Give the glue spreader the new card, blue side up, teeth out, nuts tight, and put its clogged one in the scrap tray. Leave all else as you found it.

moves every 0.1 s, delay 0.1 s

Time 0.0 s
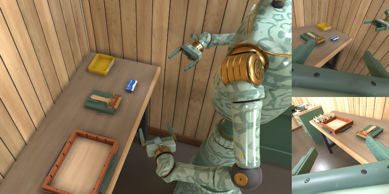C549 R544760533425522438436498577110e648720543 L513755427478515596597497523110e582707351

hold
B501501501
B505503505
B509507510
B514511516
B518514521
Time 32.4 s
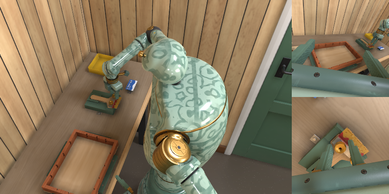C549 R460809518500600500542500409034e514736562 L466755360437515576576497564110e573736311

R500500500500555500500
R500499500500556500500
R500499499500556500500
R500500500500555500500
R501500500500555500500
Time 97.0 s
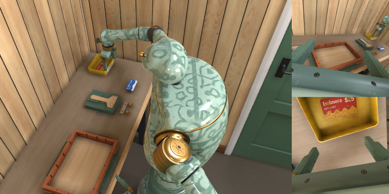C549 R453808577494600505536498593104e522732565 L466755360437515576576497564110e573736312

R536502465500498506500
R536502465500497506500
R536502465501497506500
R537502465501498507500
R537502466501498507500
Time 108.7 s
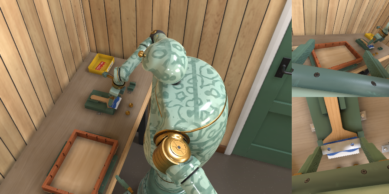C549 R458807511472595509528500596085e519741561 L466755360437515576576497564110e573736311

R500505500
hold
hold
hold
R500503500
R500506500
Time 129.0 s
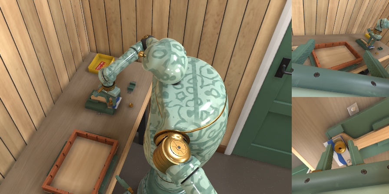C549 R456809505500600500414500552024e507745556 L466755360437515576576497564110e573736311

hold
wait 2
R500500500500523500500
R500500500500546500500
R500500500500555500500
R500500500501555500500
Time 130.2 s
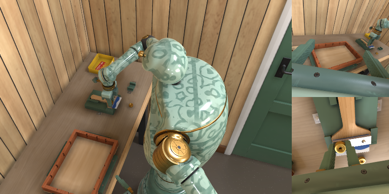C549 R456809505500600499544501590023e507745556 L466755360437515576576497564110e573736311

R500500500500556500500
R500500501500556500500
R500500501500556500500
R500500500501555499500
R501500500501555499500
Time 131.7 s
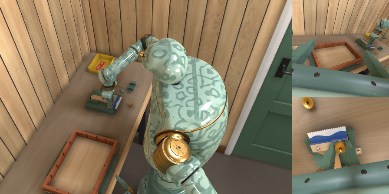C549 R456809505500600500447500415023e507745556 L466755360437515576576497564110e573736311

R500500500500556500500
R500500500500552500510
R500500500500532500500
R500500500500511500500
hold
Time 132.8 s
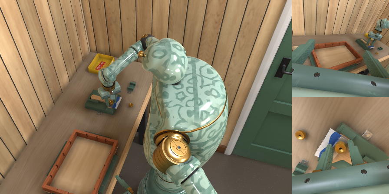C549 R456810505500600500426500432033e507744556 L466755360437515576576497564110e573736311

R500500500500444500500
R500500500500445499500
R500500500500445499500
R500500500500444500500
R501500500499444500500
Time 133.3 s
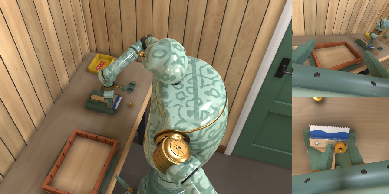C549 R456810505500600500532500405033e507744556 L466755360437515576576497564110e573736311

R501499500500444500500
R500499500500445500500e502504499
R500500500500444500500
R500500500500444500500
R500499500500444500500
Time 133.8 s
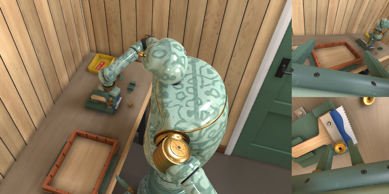C549 R456810505500600500595500470033e507745556 L466755360437515576576497564110e573736311

R500500500500444500500
R500500500500445500500
R500500500500445500500
R500499500500445500500
R500500500500444500500
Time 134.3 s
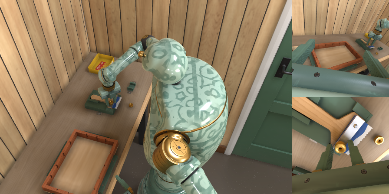C549 R456810505500600500566500575033e507745556 L466755360437515576576497564110e573736311

R500500500500444500500
R501500500500445500500
R501499500500445500500
R500500500500445499500
R500500500500444499500
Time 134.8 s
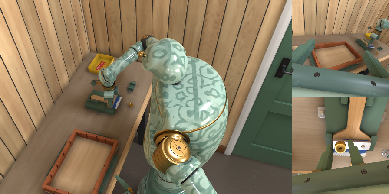C549 R456809505500600500479500598033e507745556 L466755360437515576576497564110e573736311

R500500500499444500500
R500499500499448500500
R500499500500467500500
R500500500500488500500
hold
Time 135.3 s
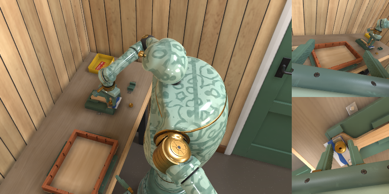C549 R456810505500600500414500551033e507745556 L466755360437515576576497564110e573736311

R500500500500501500466
hold
R501499500500500500500
hold
hold
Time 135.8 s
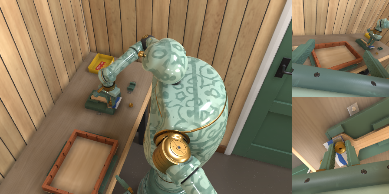C549 R456810505500600500414500552023e507745556 L466755360437515576576497564110e573736311

hold
R500500500500523500500e502503499
R500500500500546500500
R500500500500555500500
R500500501500556500500
R500500501500556500500
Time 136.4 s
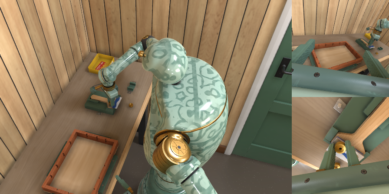C549 R456810505500600500463500593023e508745556 L466755360437515576576497564110e573736311

R500499501501556500500
R500499501501556500500
R500500500501556500500
R500500500501555500500
R500500501500556500500
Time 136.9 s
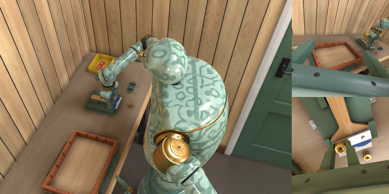C549 R456810505500600500562500579023e507745556 L466755360437515576576497564110e573736311

R500500501500556500500
R501500500501555500500
R501500500501555500500
R501500500500556500500
R501500500500556500500e501503499
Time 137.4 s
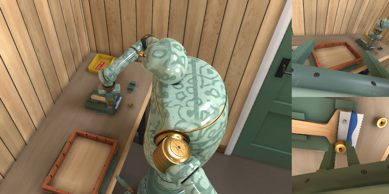C549 R456810505500600500599500486023e507744556 L466755360437515576576497564110e573736311

R501500500500555500500
R501500500500555500500
R501500500500556499500
R501500500500556499500
R500500500500555500500
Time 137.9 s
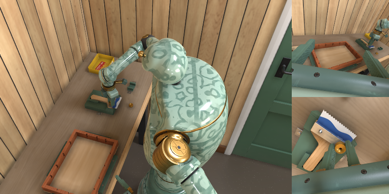C549 R456810505500600500538500407023e507745556 L466755360437515576576497564110e573736311

R500500500500556500500
R500500500500556500500
R500500500500556500500
R500500500500556500500
R500500500501556500500
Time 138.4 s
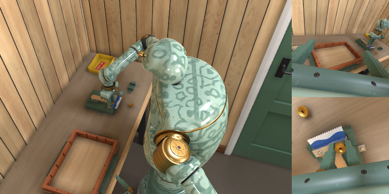C549 R456810505500600499439500421023e507744556 L466755360437515576576497564110e573736311

R500500500501552500511
R500500500500533500500
hold
hold
R500499500500500500500
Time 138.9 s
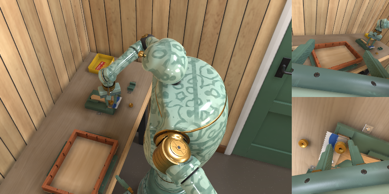C549 R456810505500600500405500470034e507744556 L466755360437515576576497564110e573736311

hold
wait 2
R500500500500477500500
R500500500500454500500
R501500500500446500500
R501500500500445500500
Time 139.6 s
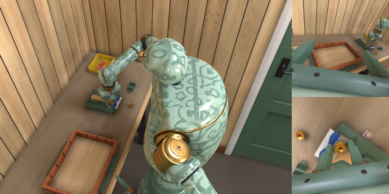C549 R456810505500600500426500432034e507744556 L466755360437515576576497564110e573736311

R500500500500445500500
R500499500500446500500e501504498
R500499500500445500500
R500500500500445500500
R500500500500446500500
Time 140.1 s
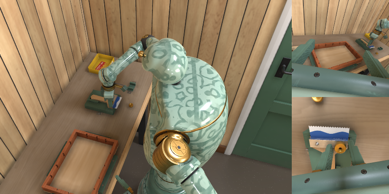C549 R456810505500600500530500405034e507745556 L466755360437515576576497564110e573736311

R500500500500446499500
R500500500500445499500
R500500500500445500500
R501500500500445500500
R501499500500446500500
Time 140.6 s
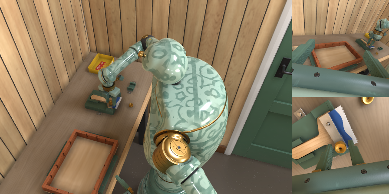C549 R456810505500600500594500467034e507745556 L466755360437515576576497564110e573736311

R500499500499446500500
R500500500499445500500
R500500500500445500500
R500500500500446500500
R500499500500445500500
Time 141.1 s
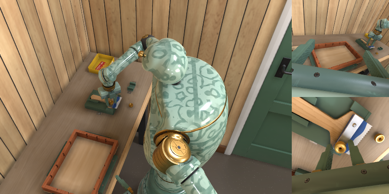C549 R456810505500600500577500563034e507745556 L466755360437515576576497564110e573736311

R500500500500445500500
R500500500500445500500
R500500500500445500500
R500499500499446500500e503503499
R500499500499446500500
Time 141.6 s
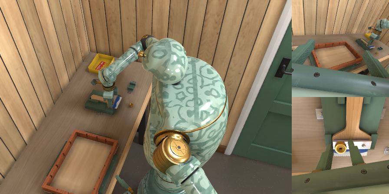C549 R456810505500600500486500599034e507746556 L466755360437515576576497564110e573736311

R501500501500445500500
R501500500500448500500
R500500500500468500500
hold
hold
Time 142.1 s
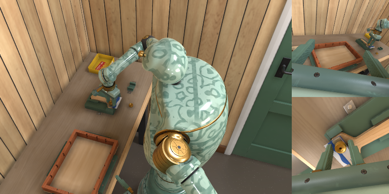C549 R456810505500600500419500559034e508746556 L466755360437515576576497564110e573736311

R500499500500500500466
hold
hold
hold
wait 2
R501500500500524500500
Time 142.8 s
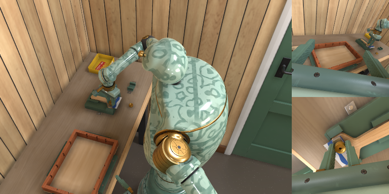C549 R456810505500600500419500559023e508746556 L466755360437515576576497564110e573736311

R501500500500547500500
R500500500500555500500
R500500500500555500500
R500500500500555500500
R500500500500555500500
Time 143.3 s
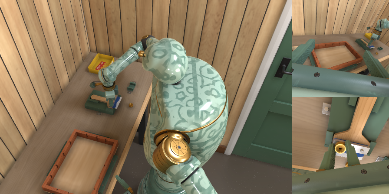C549 R456810505500600500501500600023e508745556 L466755360437515576576497564110e573736311

R500500500501556500500
R500500500501556500500
R500500500500555500500
R500500500500555500500
R500500500501555500500
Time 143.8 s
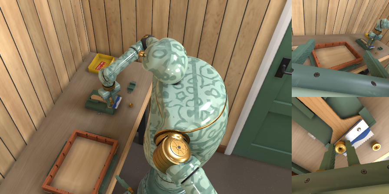C549 R456810505500600499587500549023e507745556 L466755360437515576576497564110e573736311

R500500500501555500500
R500500500500556500500e502503500
R500500500500556500500
R501500500500555500500
R500500500500556500500
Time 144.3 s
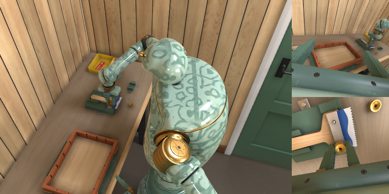C549 R456810505500600500586500450023e507745556 L466755360437515576576497564110e573736311

R500500500500556500500
R500500500500555499500
R500500500500555499500
R500500500500555500500
R500500500500556500500
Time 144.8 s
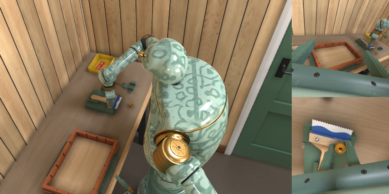C549 R456810505500600500501500400023e507745556 L466755360437515576576497564110e573736311

R501500501501556500500
R501500501501556500500
R500500501500553500500
R500500501500534500500
hold
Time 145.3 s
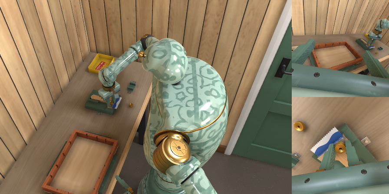C549 R456810505500600500423500437024e507744556 L466755360437515576576497564110e573736311

hold
hold
R501500501500501500514
hold
hold
hold
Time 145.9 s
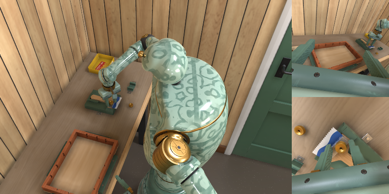C549 R456810505500600500421500439037e507744556 L466755360437515576576497564110e573736312

hold
hold
R500496500
R500493500500497500500
R500490500500479500500
R502489500500460500500
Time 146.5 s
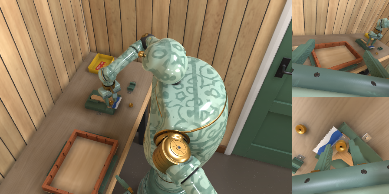C549 R456807505500600500430500429037e507743557 L466755360437515576576497564110e573736311

R506491501500452500500
R510493502500451500500
R514496503500450500500
R517499504500450499504e514497506
R519500505500451499500
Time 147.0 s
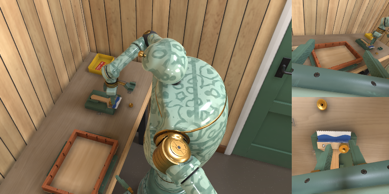C549 R462804507500600500515500401041e511740560 L466755360437515576576497564110e573736311

R520500505500451500500
R521500504500450500500
R521500504500450500500
R520500505500450499500
R520501505500450499500
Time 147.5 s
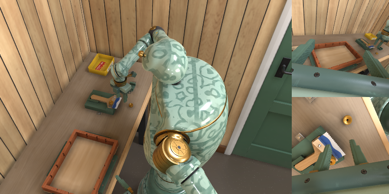C549 R474805509500600500592500461041e519735564 L466755360437515576576497564110e573736311

R519504504500450500500
R518507504500450500500
R515512503500450499500
R511515503500450499500
R507516502500450500500
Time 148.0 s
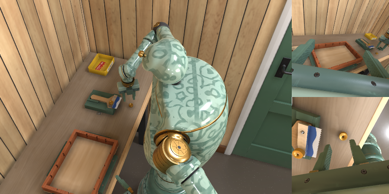C549 R482811511500600500586500551041e524731565 L466755360437515576576497564110e573736311

R504515501500450500500
R502513500499450500500
R500511500499450500500
R500508500500451500500
R500506500500454500500
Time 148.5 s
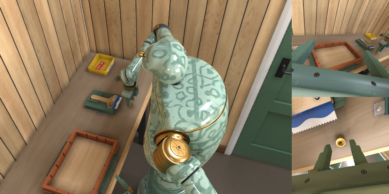C549 R483816511500600500519500598041e524734564 L466755360437515576576497564110e573736311

R500503500500471500500
R500500500500489500500
hold
hold
R500506500500501500494
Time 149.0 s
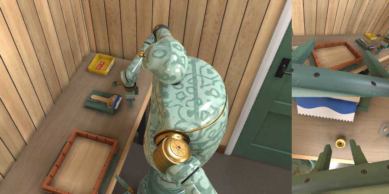C549 R483817511500600500493500600041e524734564 L466755360437515576576497564110e573736311

R501511500
R501513500
R500511501
R500506500
hold
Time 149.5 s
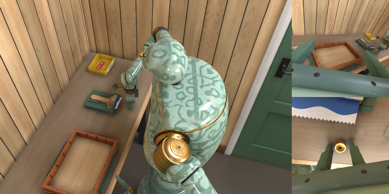C549 R483823511500600500493500600035e524737563 L466755360437515576576497564110e573736311

hold
R501500500500500500464
hold
hold
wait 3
R500494500
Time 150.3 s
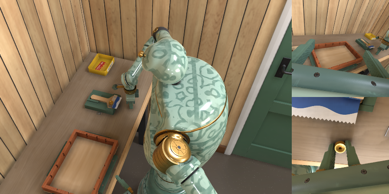C549 R483823511500600500493500600023e524737563 L466755360437515576576497564110e573736311

R500487500500498500500
R499483500500492500500
R499481500500487500500
R499480501500484500500
R497481501500483500500
